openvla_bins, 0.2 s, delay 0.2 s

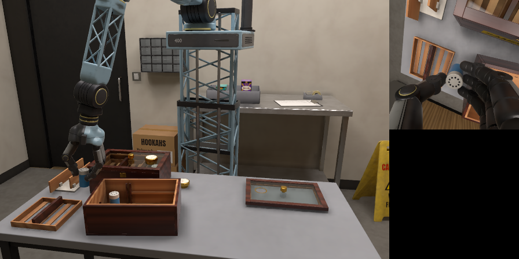R -388 146 1085, -18 95 25, 97 14 18, 30, tips 0 -26 175, 30 20 177, 0 27 179, -30 20 177. Base. Camera 1394, 0 -96 -28

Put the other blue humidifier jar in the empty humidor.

149 117 103 127 90 117 25 128 128 128 128 128 128 128 128 128 128 128 128 128 128 128
